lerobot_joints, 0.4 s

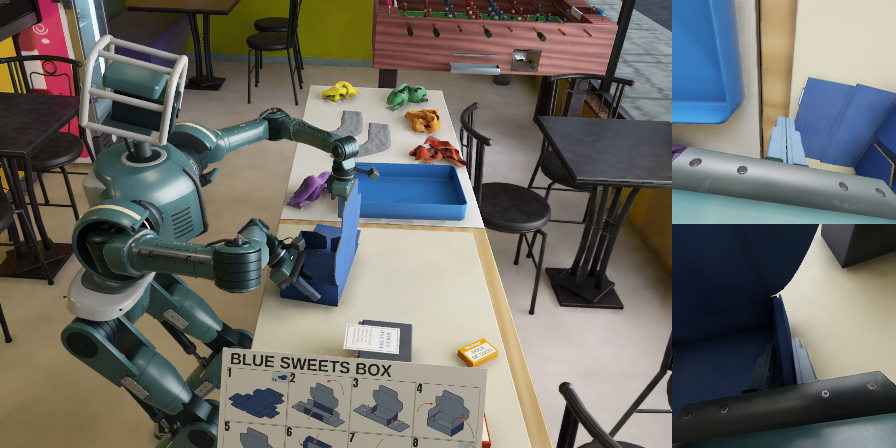R joints 102 20 -113 126 -135 85 -61, 442 -48 43, 71 -2 -70, -5 -100 -3, 22. L joints 85 60 -81 101 89 -95 36, 459 309 52, 0 0 -100, -7 -100 0, 0. Torso joints 271. Base. Camera 626 -1171 964, -10 84 -54, 99 14 3
{"right_j1.pos": 102.5, "right_j2.pos": 20.4, "right_j3.pos": -113.4, "right_j4.pos": 126.3, "right_j5.pos": -135.3, "right_j6.pos": 84.7, "right_j7.pos": -61.4, "right_grip.pos": 20, "left_j1.pos": 84.8, "left_j2.pos": 60.3, "left_j3.pos": -80.8, "left_j4.pos": 101.1, "left_j5.pos": 88.7, "left_j6.pos": -95.2, "left_j7.pos": 36.4, "left_grip.pos": 0, "t1.pos": 271.3, "forward.pos": 0.0, "left.pos": 0.0, "turn_left.pos": 0.0}

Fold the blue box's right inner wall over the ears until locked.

{"right_j1.pos": 102.9, "right_j2.pos": 20.3, "right_j3.pos": -113.4, "right_j4.pos": 125.9, "right_j5.pos": -133.7, "right_j6.pos": 85.5, "right_j7.pos": -62.3, "right_grip.pos": 19, "left_j1.pos": 84.8, "left_j2.pos": 60.3, "left_j3.pos": -80.8, "left_j4.pos": 101.1, "left_j5.pos": 88.7, "left_j6.pos": -95.2, "left_j7.pos": 36.4, "left_grip.pos": 4, "t1.pos": 271.6, "forward.pos": -0.1, "left.pos": 0.0, "turn_left.pos": 0.0}
